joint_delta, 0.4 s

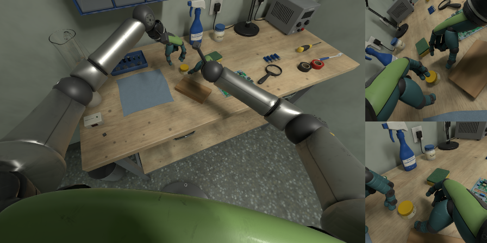R joints 59 17 -70 84 14 -60 116, 691 40 64, 37 59 -72, 86 -51 3, 44, tips 15 6 124, 15 87 125, 6 44 74, -10 41 66, -22 39 60. L joints 64 28 -50 72 69 -71 -16, 679 133 102, 0 -1 -100, -68 74 0, 41, tips 15 -19 124, 24 -75 125, 6 -75 125, -10 -40 66, -21 -39 60. Camera 115 11 534, 49 8 -87, 16 -99 0

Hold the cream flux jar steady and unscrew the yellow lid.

R479465507465448512556499t500500500i500500500m500500500r500500500l500500499 L540399498292563509281502t500501500i500500500m500500500r500500500l500500500
